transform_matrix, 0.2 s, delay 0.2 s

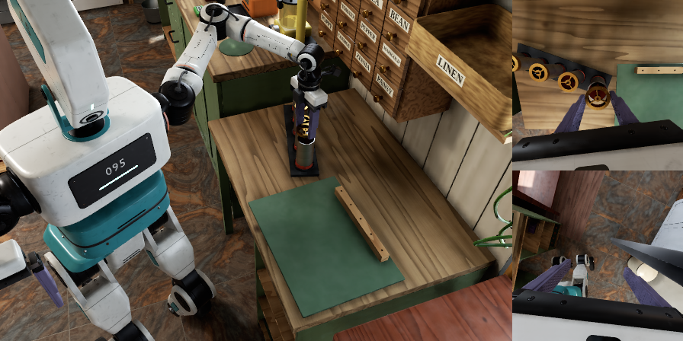R 300 -310 396, -1 0 -100, -22 -97 0, 128. L 189 609 179, 0 0 -100, 96 -29 0, 58. Base. Camera 852 -265 1128, -49 48 -72, 71 70 -2
right matrix: 0.974 -0.225 -0.006 0.300 -0.225 -0.974 0.001 -0.310 -0.006 0.000 -1.000 0.396; gripper: 0.128
left matrix: 0.288 0.958 -0.002 0.189 0.958 -0.288 0.005 0.609 0.004 -0.003 -1.000 0.179; gripper: 0.058
base: 0.000 0.000 0.000

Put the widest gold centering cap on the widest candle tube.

left matrix: 0.288 0.958 -0.003 0.191 0.958 -0.288 0.002 0.612 0.001 -0.003 -1.000 0.159; gripper: 0.050
